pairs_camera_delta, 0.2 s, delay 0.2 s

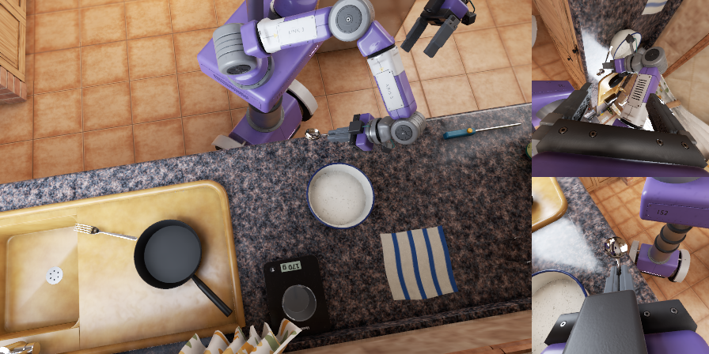R 203 -123 998, -71 1 70, 21 -95 22, 6. L 394 -334 858, -51 80 31, 19 46 -87, 94. Camera 1047, -1 -24 -97

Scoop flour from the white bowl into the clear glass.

R: position x=+19 y=+8 z=-40 rotation rx=+6.0 ry=+4.4 rz=-18.1 grip=-6 | L: position x=+0 y=+0 z=+0
